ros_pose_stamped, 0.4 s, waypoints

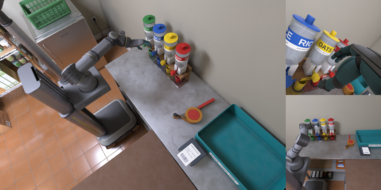R 495 -147 313, 46 -13 -88, 60 -68 42, 60, tips 13 3 104, 18 75 105, 4 76 105. Base. Camera 131 -777 1082, 18 42 -89, 81 -58 -12
pose: {position: {x: 0.4953, y: -0.1467, z: 0.3130}, orientation: {x: 0.895, y: 0.371, z: 0.196, w: 0.152}}
gripper: {position: 0.0601}
thumb: {thumb_x: 0.0130, thumb_y: 0.0028, thumb_z: 0.1039}
index: {index_x: 0.0182, index_y: 0.0749, index_z: 0.1051}
middle: {middle_x: 0.0037, middle_y: 0.0760, middle_z: 0.1049}
base: {forward: 0.0000, left: 0.0000, turn_left: 0.000}

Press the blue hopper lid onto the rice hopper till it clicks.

pose: {position: {x: 0.4955, y: -0.1481, z: 0.3118}, orientation: {x: 0.896, y: 0.371, z: 0.194, w: 0.151}}
gripper: {position: 0.0604}
thumb: {thumb_x: 0.0124, thumb_y: 0.0019, thumb_z: 0.1040}
index: {index_x: 0.0182, index_y: 0.0752, index_z: 0.1051}
middle: {middle_x: 0.0039, middle_y: 0.0769, middle_z: 0.1049}
base: {forward: -0.0001, left: 0.0000, turn_left: 0.000}
